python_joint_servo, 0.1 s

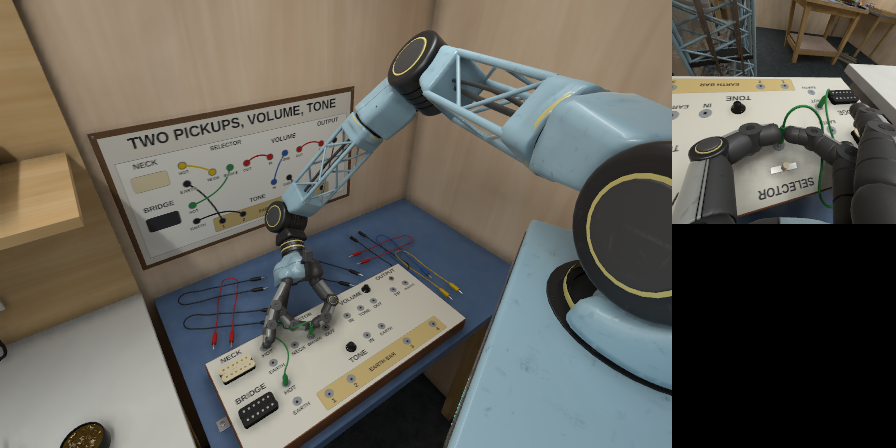R joints 46 87 38 88 -20 77 -60, 496 -52 75, -68 57 -47, 58 80 13, 2, tips 0 -16 159, 30 95 177, 0 10 161, -30 94 176. Torso joints 779. Base. Camera 182 341 724, 44 -68 -59, -84 -55 2
arm.servo_j([0.811, 1.517, 0.664, 1.530, -0.357, 1.339, -1.047])
arm.gripper.move(0.002)
arm.move_thumb(0.000, -0.016, 0.159)
arm.move_index(0.030, 0.095, 0.177)
arm.move_middle(0.000, 0.010, 0.161)
arm.move_ring(-0.030, 0.094, 0.176)
torso.move(0.779)
base.move(0.000, 0.000, 0.000)

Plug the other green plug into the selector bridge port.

arm.servo_j([0.815, 1.481, 0.660, 1.575, -0.385, 1.255, -1.031])
arm.gripper.move(0.000)
arm.move_thumb(0.000, 0.005, 0.146)
arm.move_index(0.030, 0.094, 0.177)
arm.move_middle(0.000, -0.020, 0.139)
arm.move_ring(-0.030, 0.095, 0.176)
